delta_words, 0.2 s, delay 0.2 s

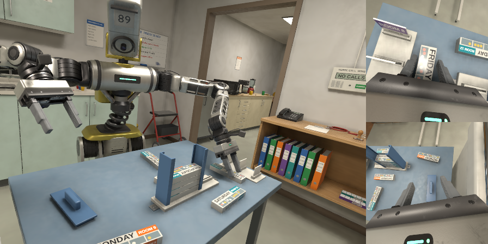R -279 164 487, 62 72 -31, -45 0 -89, 66. L 256 362 748, 42 82 -39, -68 0 -73, 51. Base. Camera 1232, 3 24 97, 99 -13 0

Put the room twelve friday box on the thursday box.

L right 3 down 9 near 2 tipaway 0 B500500500
